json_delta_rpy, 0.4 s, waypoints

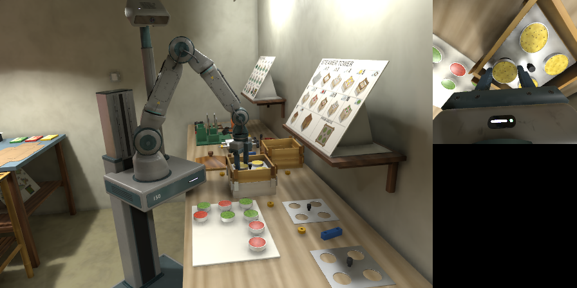R 319 292 129, 0 1 -100, -6 100 1, 54. Base. Camera 1078 -683 615, -65 70 -29, 74 67 -6

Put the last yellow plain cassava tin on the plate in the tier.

{"arm": {"position": {"x": 0.8, "y": 0.1, "z": -22.4}, "rotation": {"roll": 0.2, "pitch": -0.1, "yaw": 0.0}, "grip": 0.41}, "base": {"forward": 0.0, "left": 0.1, "turn_left": 0.0}}
